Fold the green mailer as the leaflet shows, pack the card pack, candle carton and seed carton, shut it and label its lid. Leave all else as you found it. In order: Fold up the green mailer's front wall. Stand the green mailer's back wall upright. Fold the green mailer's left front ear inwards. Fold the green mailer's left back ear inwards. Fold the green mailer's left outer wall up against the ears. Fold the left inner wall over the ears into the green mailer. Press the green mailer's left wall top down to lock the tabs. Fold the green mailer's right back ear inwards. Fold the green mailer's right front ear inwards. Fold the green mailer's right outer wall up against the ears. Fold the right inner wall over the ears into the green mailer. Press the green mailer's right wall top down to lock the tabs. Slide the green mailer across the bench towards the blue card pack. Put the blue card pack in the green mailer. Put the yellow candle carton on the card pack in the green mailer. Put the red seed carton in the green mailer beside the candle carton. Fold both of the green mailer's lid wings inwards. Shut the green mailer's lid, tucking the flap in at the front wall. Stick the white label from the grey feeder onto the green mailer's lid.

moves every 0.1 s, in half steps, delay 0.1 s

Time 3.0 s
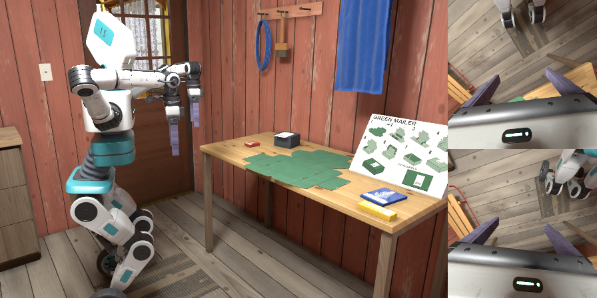C517 R443599564500600500487500599128e371528530 L463595655500600500487500599128e428538718

B492501417
B492500416
B492500417
B492501419
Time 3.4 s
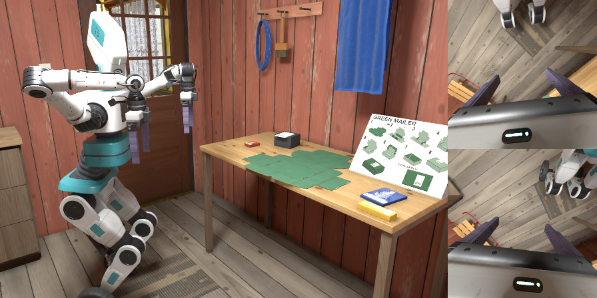C517 R414599544500600500512500599128e336528530 L456595627500600500512500599128e438538696

B492501421
B492501423
B493500427
B494500431
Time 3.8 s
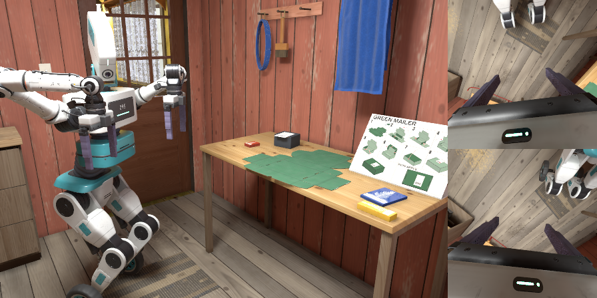C517 R383599532500600500536500593128e304528537 L444595603500600500536500593128e443538675

B494500435
B494501439
L499500502 B494500445
B495500451
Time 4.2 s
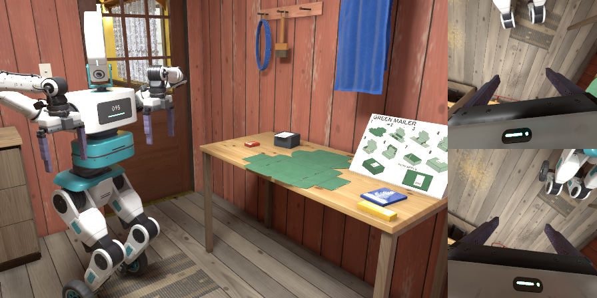C517 R356599529500600500553500585128e281528548 L430595587500600500553500585128e443538658

R502500501 B496500457
B497500463
L502500501 B497500470
B498500477
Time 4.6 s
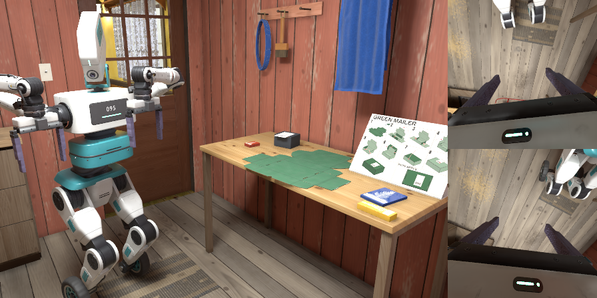C517 R339599529500600500563500577128e268528557 L419595577500600500563500577128e441538647

B498500485
R503500499 L502500501 B499500492
B502500497
B507500499
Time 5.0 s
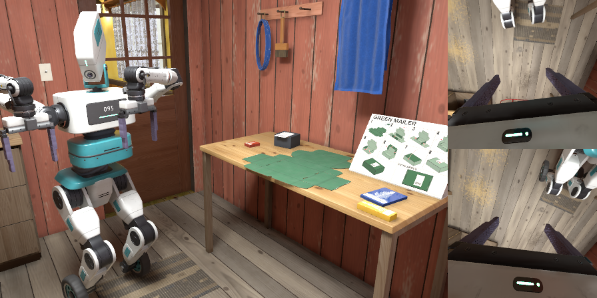C517 R333599530500600500566500575128e265528559 L415595575500600500566500575128e441538645

B515500499
B523500498
B531500497
B538500496
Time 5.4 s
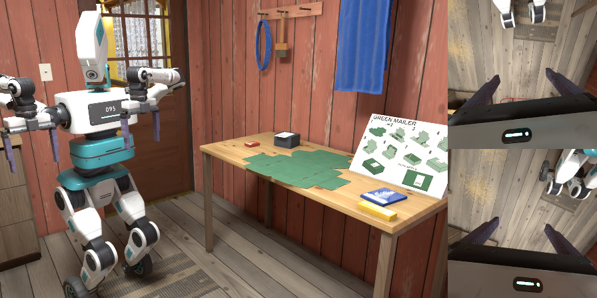C517 R339599525500600500567500575128e271528553 L421594570500600500567500575128e448538638

B544500495
B550500494
B555500494
B560500493
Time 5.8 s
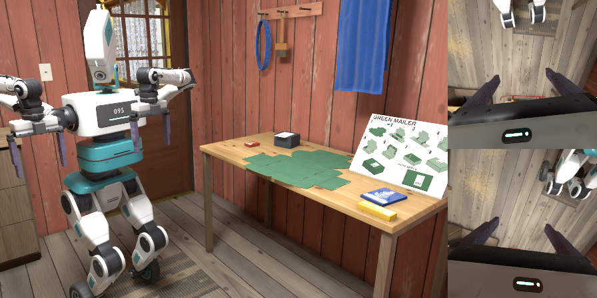C517 R352599511500600500568500574128e286528540 L434594555500600500568500573128e464538622

B564499493
B567499493
B568499493
B570500492
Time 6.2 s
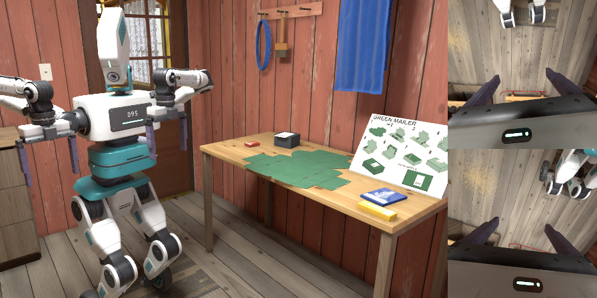C517 R370599492500600500569500572128e304528522 L453595534500600500569500572128e484538600

B571500492
B570500492
B568499492
L499500502 B566499493
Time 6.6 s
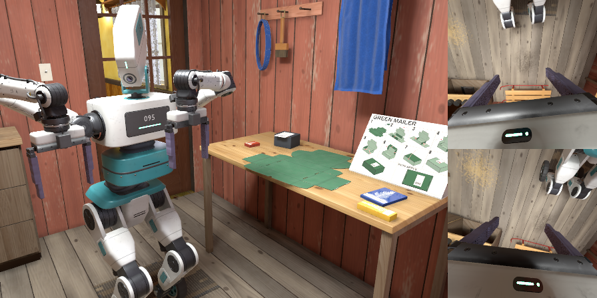C517 R389599470500600500571500570128e324528502 L473595510500600500571500570128e506538576

B564500493
B560500494
B555500494
B549499495
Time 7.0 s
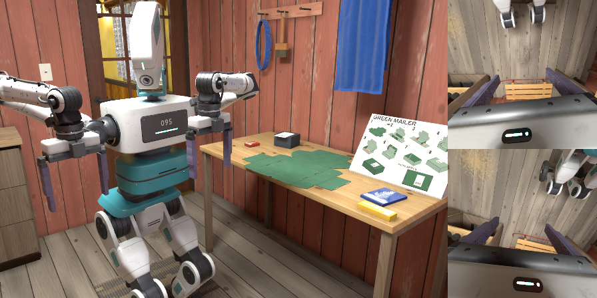C517 R405599451500600500572500569128e341528485 L491595489500600500573500569128e524538555

B544499495
B537500496
B530500496
B522500497
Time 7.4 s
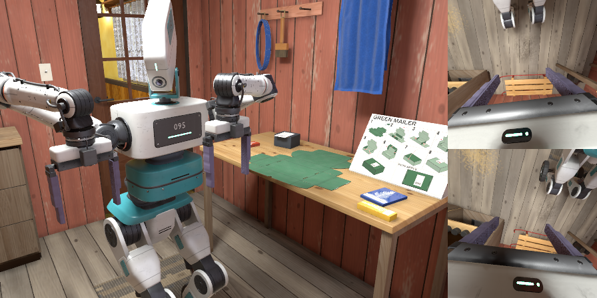C517 R416600438500600500573500568128e351528474 L502595475500600500573500568128e535538541

B515500498
B507500500
B502500503
B500500508
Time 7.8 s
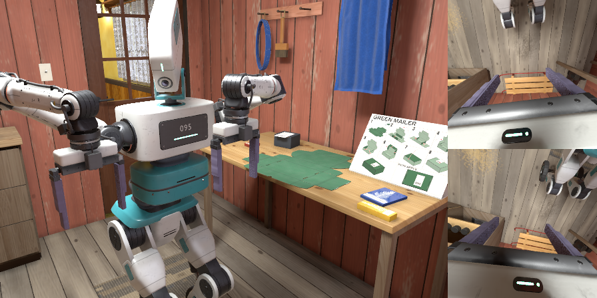C517 R419599434500600500574500568128e354528471 L505595471500600500574500568128e538538538

B500500514
B500500522
R502500501 B500500529
B500500536
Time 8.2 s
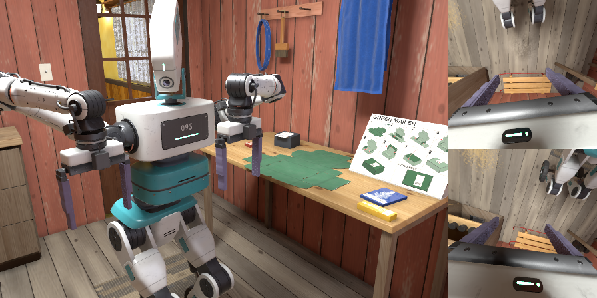C517 R426599433500600500570500571128e360528466 L510595474500600500570500571128e539538544

L502500501 B500500542
B500500548
R502500501 B501500553
B501500559
